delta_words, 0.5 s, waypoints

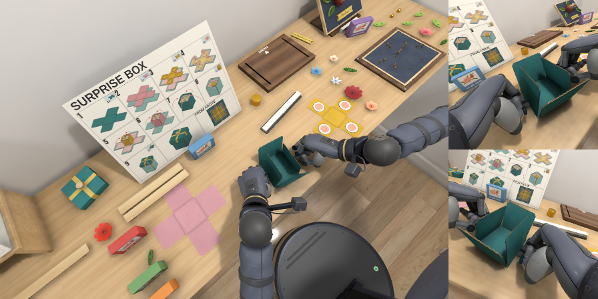R 182 641 244, -42 89 -17, -64 -16 76, 0, tips 21 44 80, 18 47 124, 6 44 75, -10 40 66, -22 39 59. L 84 639 189, 36 89 27, 32 16 -93, 0, tips 21 -44 81, 17 -46 124, 6 -43 75, -10 -40 66, -23 -39 60. Base. Camera 653, -6 91 41, 100 6 0

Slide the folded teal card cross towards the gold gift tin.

R left 62 away 44 ccw 3t500500500i499501501m500500500r500500500l500500500 L left 57 down 1 away 38 ccw 3t500499500i499498501m500500500r500500500l500501500 B500500500
